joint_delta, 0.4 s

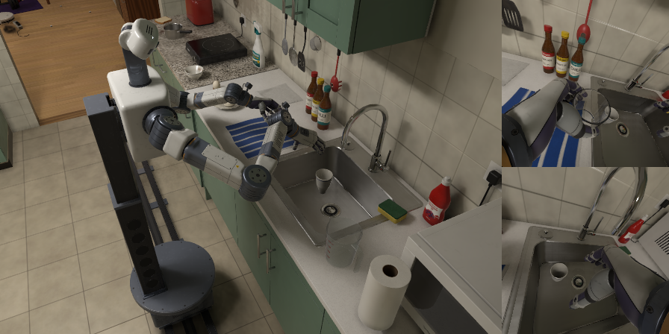R joints 60 49 -63 105 -146 78 -93, 633 -238 1064, 20 20 -96, 86 -50 7, 92, tips 15 -7 124, 21 97 127, 4 102 125, -12 101 122, -27 98 106. L joints 36 24 -45 110 17 -61 94, 605 -3 1078, 27 -74 -62, -94 -34 -1, 69, tips 14 -3 125, 21 -87 126, 4 -87 125, -13 -82 121, -27 -88 110. Torso joints 806. Base. Camera -125 -1366 2106, 31 70 -65, 91 -42 -2

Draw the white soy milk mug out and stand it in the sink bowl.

R527598549593591541472501t500500500i500505498r500500500l499503498 L500500500501500499500485t501468497i500518499m500511499r500504500l500499500 B500500500
